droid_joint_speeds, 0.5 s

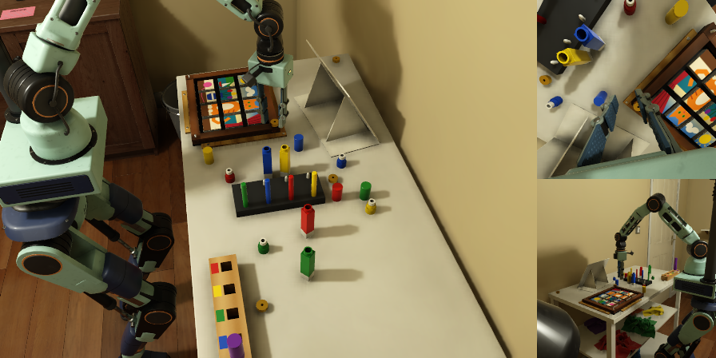R joints -33 40 -31 99 27 48 113, 532 91 896, 0 0 -100, -84 55 0, 37. Torso joints 357. Base. Camera 385 -901 1730, 8 68 -73, 99 -17 -4

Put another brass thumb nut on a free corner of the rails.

[0.58, -0.33, 0.15, 0.20, -0.30, 0.03, -1.41, 0.73, 0.000, 0.000, 0.000, 0.000]
